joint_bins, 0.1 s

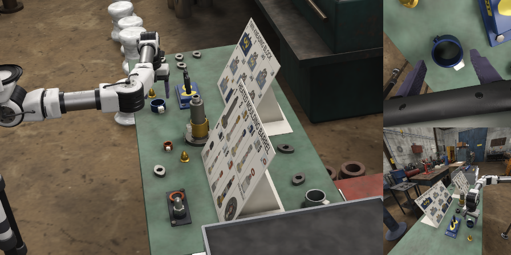R joints 20 86 -87 87 -94 93 4, 758 231 62, -1 0 -100, 89 -45 -1, 73. Torso joints 616. Base. Camera 267 -1685 1166, 26 80 -54, 93 -36 -10

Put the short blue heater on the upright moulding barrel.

128 126 126 127 126 126 127 168 128 128 128 128
